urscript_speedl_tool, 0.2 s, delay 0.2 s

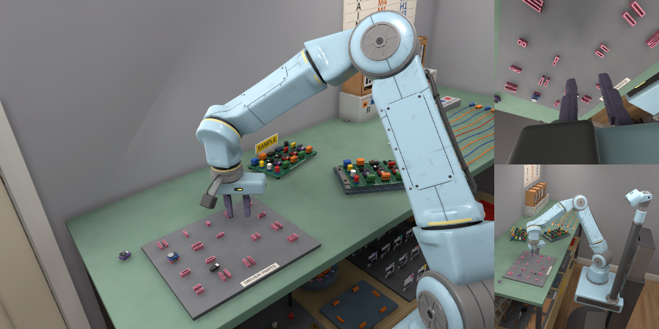R -73 487 706, 1 100 1, 99 0 -16, 28. Base. Camera 577, -4 47 88, 100 8 0

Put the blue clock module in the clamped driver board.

speedl(in_tool([-0.058, -0.199, 0.005, 0.00, 0.00, -1.21]), a=5)
rq_move(157)
set_base([0.000, 0.000, 0.00])
